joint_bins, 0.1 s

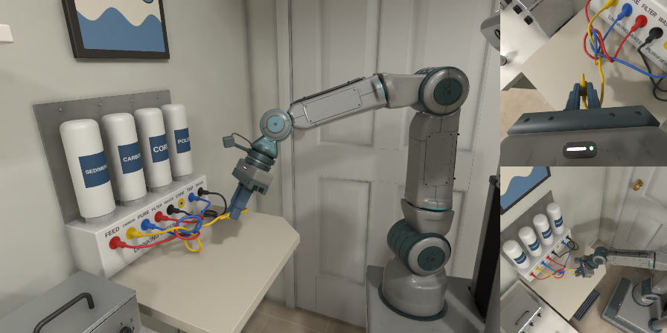R joints -22 -6 -5 112 17 45 -33, 481 176 116, 41 35 -84, 66 -75 0, 12. Torso joints 251. Base. Camera 215 768 424, 33 -90 -29, -94 -33 -6

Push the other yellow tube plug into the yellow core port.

132 129 128 127 121 124 142 1 128 128 128 128
